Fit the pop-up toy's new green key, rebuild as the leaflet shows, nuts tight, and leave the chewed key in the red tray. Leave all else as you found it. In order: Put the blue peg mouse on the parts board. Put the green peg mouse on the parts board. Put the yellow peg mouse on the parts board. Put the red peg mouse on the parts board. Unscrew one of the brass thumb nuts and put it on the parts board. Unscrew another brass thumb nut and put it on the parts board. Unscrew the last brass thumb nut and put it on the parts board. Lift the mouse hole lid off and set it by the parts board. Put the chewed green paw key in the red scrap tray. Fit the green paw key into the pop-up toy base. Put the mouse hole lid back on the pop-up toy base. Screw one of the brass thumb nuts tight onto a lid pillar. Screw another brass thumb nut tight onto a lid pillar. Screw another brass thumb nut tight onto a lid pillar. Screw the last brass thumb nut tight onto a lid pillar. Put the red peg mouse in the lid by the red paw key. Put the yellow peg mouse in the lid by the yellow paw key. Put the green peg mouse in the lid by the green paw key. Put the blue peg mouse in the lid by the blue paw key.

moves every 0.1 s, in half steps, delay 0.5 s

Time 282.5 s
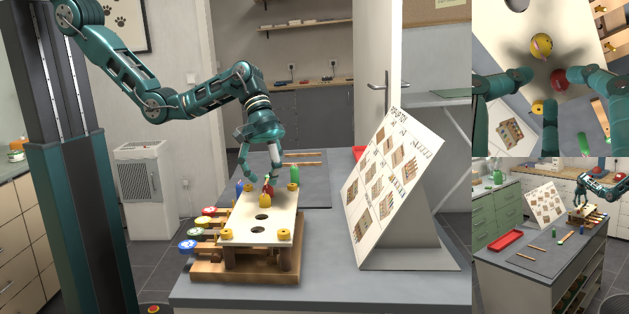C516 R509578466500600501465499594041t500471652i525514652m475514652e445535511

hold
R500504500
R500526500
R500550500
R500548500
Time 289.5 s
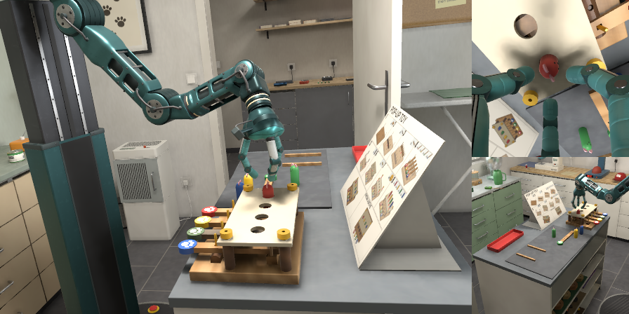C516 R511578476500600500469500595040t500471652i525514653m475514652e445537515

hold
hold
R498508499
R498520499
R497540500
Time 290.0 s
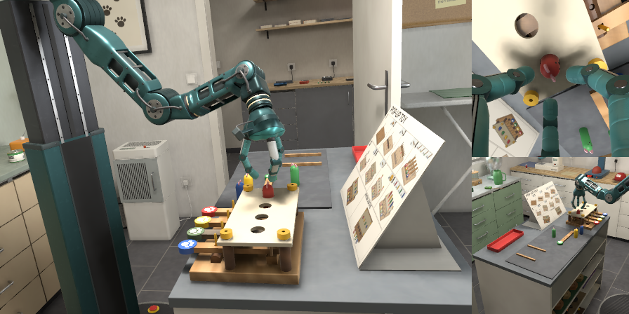C516 R511578476500600500469500595040t500471652i525514653m475514652e446536516

R499552502
R500546500
R500528500t500503500i497498500m502499500
R500512500t500508500i492496500m507496500
Rt500507500i495497500m505497500
Rt500504499i494497498m506497498
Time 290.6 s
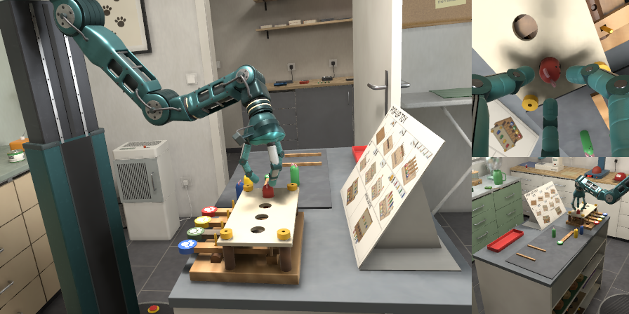C516 R511582476500600500469500595040t500471652i525514653m475514652e445537516

Rt500502500i498499500m502499500
Rt500502500i496497500m504498500
Rt500499501i501500501
Rt500501500i499499500m501500500
Rt500505498i494497497m504498498
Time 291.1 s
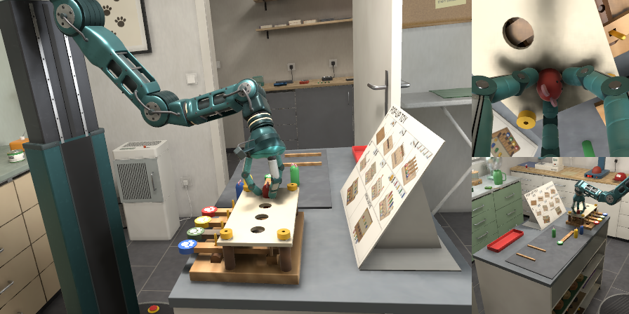C516 R511589476500600500469500595029t500477652i520511653m480512653e444538516

R500494500t500509496i490494495m507496496
R500460500
R500420500t500508497m508495496
R496394505500498500500i490494495
R490394515t500509497i489493495m509494496
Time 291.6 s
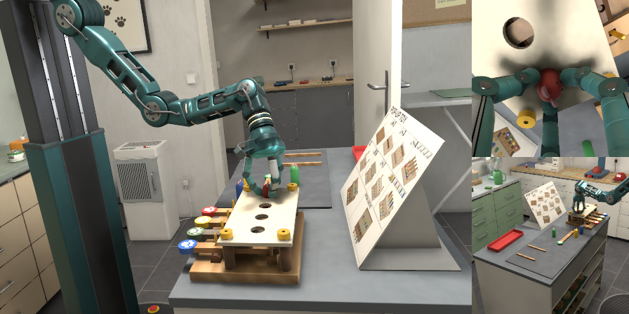C516 R511589476500600500469500595026t500478653i519511653m483510653e444538516

R472426545t500510496i488493494m510494495
R455462575500496500500i488492494m511493495
R447500594502494501500
R447518599502494501500i488492494
R452528603500496503500i488492494
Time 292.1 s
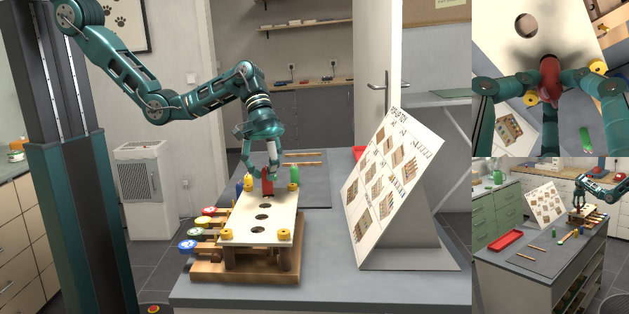C516 R510575476500600500469500595023t500479652i517510652m483510652e445537516

R459530607500494503500
R468530609502494501500
R473532609502494501500
R481532609502494501500t500509496i490493495m509495495
R488532610502494501500t500508497i491494496m507495496
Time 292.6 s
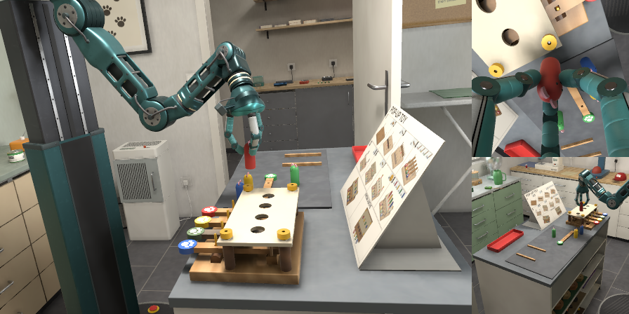C516 R500566495501600500465500594023t500479652i517510652m484509652e439543525

R496530610500494500500i492494496
R506534607501494498500i492494496m507495497
R517548598503494500500i492494496
R519564579i491493496
R515580550500496500500t500509496i490493495m509494495
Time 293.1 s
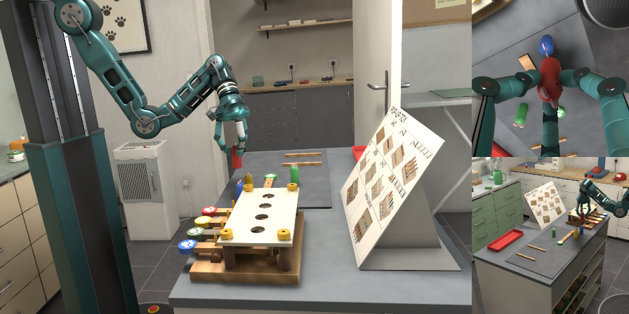C516 R492574524501600500460500592023t500479652i517510652m484509652e428550537

R508588522501498498500t500510496i489492495m510493495
R500574506i488492494m511493495
R498550499i488492494
R498524499i488492494m510493495
Rt500508497i492494496m507495497
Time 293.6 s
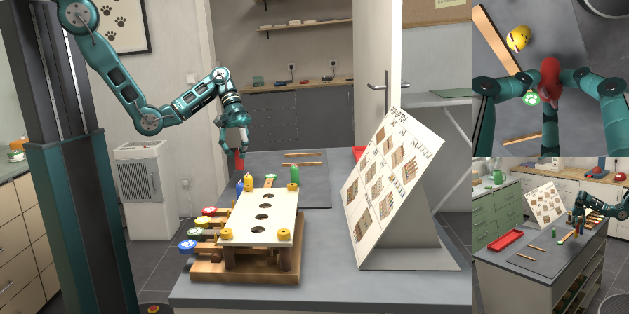C516 R494586550501600500456500590023t500479652i517510652m483510652e427550546

R500502500i492493496
Rt500509496i490492495m508494496
Rt500507497i492494496m507495497
Rt500503499i497498499m502498499
Rt500499500i501500500m499500500
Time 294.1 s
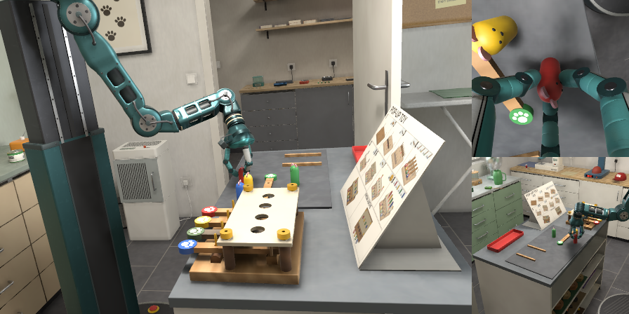C516 R495602553501600500455500589022t500479652i517510652m484509652e424551546

Rt500499500i501501500m499501500
Rt500498500i502501500m498501500
Rt500498500i502501500m498501500
R500494500t500494500i505503500m495503500
R498462499t500494500i506503500m493504500
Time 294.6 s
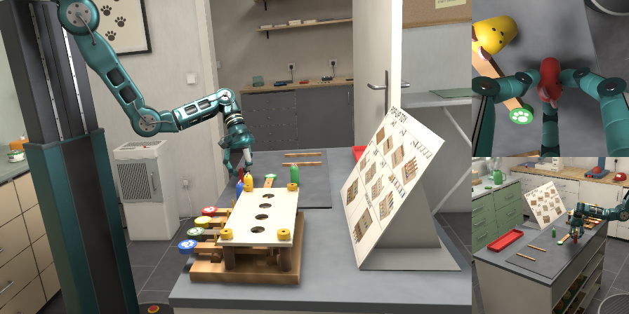C516 R495602553501600501455500589024t500479653i518510653m483510652e424551546

R500426494500502500500t500499500i502501500m498501500
R502416470500512500500t500501500i501500500m499501500
R505428441499524502500
R506454413500536503500
R507478396500544503500
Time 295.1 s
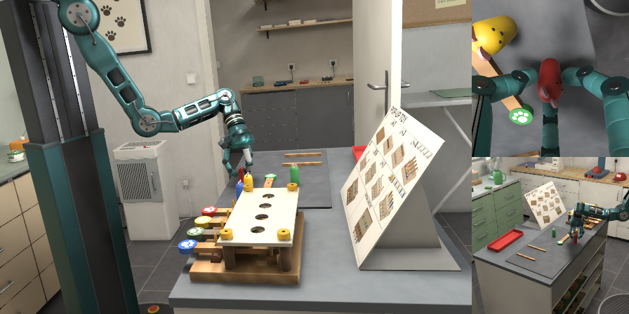C516 R495601553501600501455500589033t500474653i521512653m479512652e424551546

R506492387499548502500
R506498387499546502500
R506498387500546500500
R505498389500546500500
R505498389499546502500
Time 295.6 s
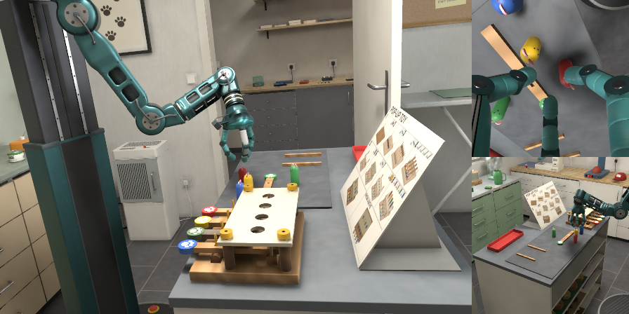C516 R496584539501600501474499596036t500474653i523513653m477513652e429549544

R507498390499546502500
R507498393497544500500
R505498407497540500500
R501498443499524502500
R501498480500508500500
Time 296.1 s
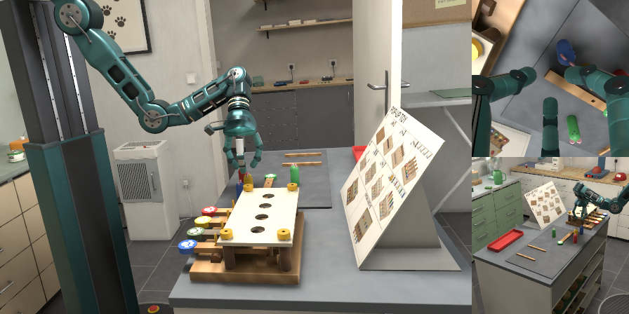C516 R497583509500600501516499599036t500474653i523513653m477513652e436546533

hold
hold
R499500502
hold
R501510498
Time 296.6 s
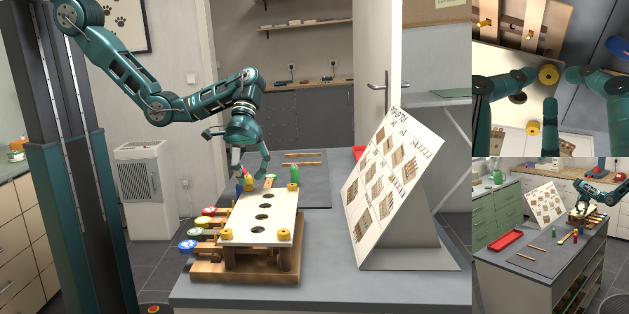C516 R498583487499600501546500589036t500474653i523513653m477513652e444539521

R503528500
R503538500
R500532500
R500518500t500506500i495497500m504498500
hold
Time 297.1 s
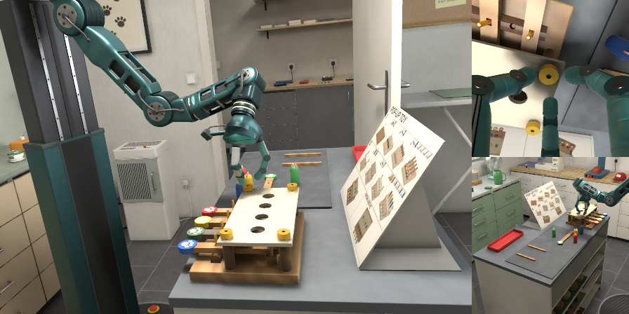C516 R498583488500600500546500589036t500474653i523513653m477513652e444539521

Rm504498500
Rt500506500i500500499m504498500
Rt500501499m504498500
Rm504498500
Rt500504498i493496498m503498498
